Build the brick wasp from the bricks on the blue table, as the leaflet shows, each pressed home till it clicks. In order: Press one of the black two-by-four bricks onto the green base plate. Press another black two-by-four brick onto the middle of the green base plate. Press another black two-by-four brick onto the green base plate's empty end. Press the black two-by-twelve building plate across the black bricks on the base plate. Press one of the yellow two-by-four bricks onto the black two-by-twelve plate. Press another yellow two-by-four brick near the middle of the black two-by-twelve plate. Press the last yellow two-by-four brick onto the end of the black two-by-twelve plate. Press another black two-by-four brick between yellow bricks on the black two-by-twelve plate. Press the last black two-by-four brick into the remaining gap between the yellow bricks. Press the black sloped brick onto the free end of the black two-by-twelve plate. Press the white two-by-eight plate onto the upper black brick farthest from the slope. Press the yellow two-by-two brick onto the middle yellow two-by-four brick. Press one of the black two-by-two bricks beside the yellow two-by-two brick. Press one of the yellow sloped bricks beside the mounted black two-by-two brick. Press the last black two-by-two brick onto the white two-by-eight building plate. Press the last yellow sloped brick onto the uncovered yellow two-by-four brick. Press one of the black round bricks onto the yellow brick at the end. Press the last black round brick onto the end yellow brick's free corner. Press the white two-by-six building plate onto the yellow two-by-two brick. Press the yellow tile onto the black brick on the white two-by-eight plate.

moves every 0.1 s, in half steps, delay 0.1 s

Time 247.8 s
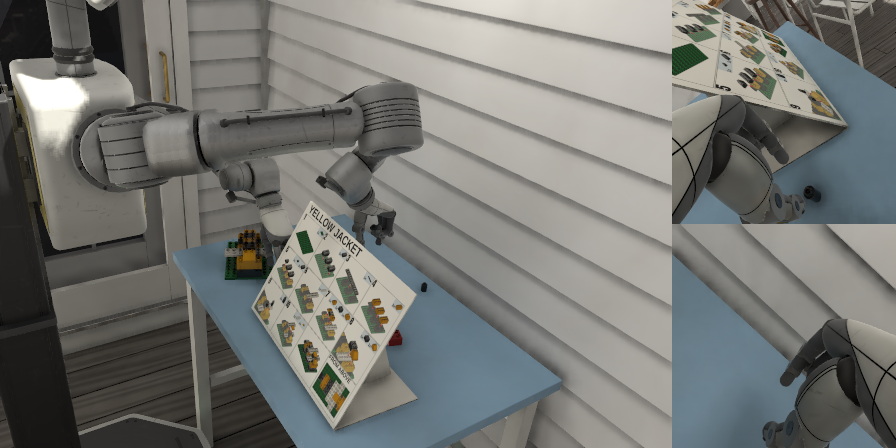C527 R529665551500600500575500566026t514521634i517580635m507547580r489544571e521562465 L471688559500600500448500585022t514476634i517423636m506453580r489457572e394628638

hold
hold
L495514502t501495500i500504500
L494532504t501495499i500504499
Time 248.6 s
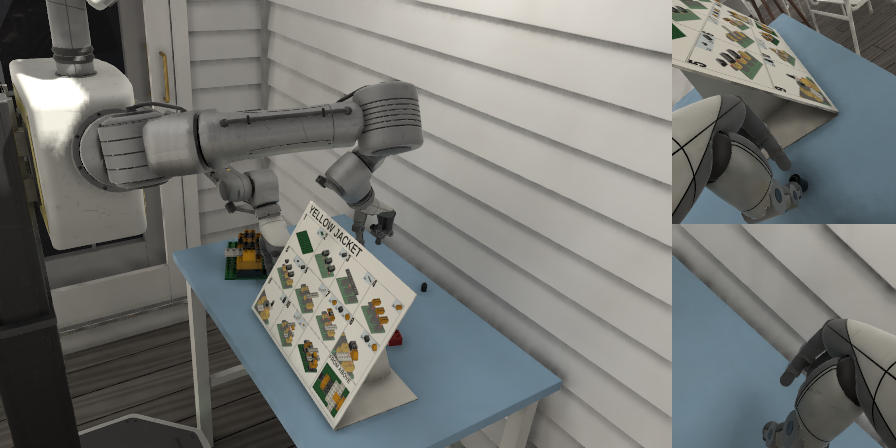C527 R529665552500600500575500566026t514521634i517580635m507547580r489544571e521562465 L471697560500600500448500585008t516466633i517431634m506454579r489457570e392632637

L496512498t499504501i499497501m500499501r500500501
Lt498509502
Lt498511502i498489502m500500502
L500500500t499505501i499496501m500500501
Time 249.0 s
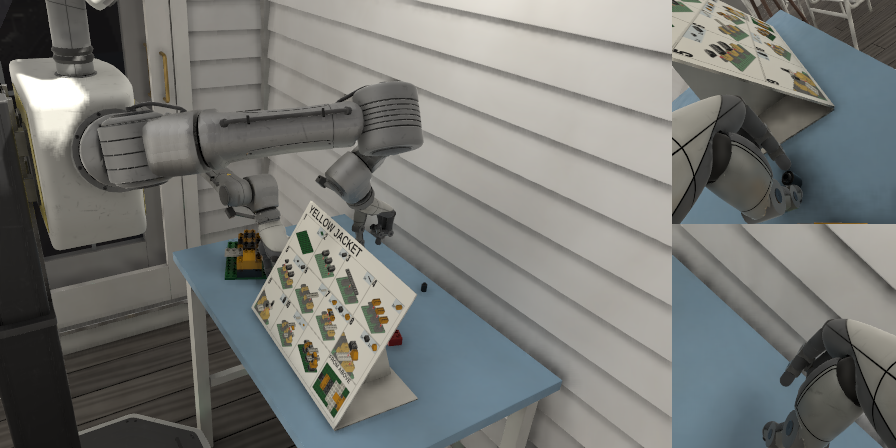C527 R529665552500600500575500566026t514521634i517580635m507547580r489544571e521562465 L470699559500600500448500585012t515469634i516430635m507453580r489457571e392633636

Lt500498500i500502500
Lt501493500i500506500
Li501507500
Lt501495500i501506500
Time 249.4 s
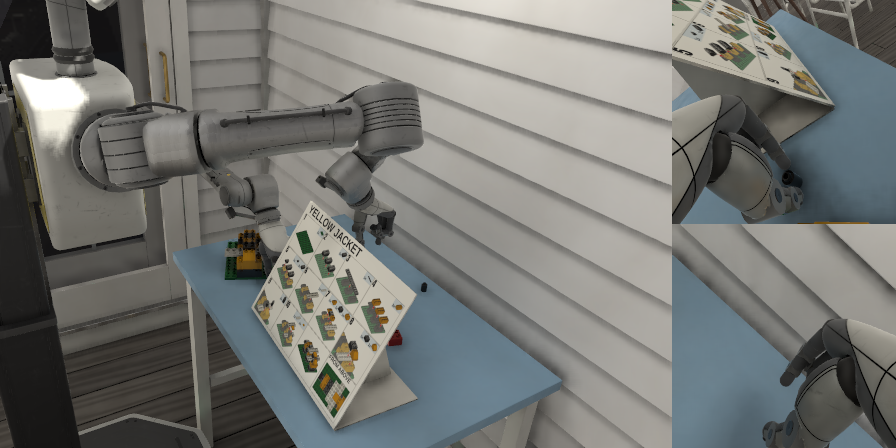C527 R529665552500600500575500566026t514521634i517580635m507547580r489544571e521562465 L470700560500600500448500585009t516467634i516431636m507453580r489457571e392633636

Lt501496500i501506500
Lt501496500i501506500
Lt500497499i500504498
Lt501490497i502511496m500500497r500500498
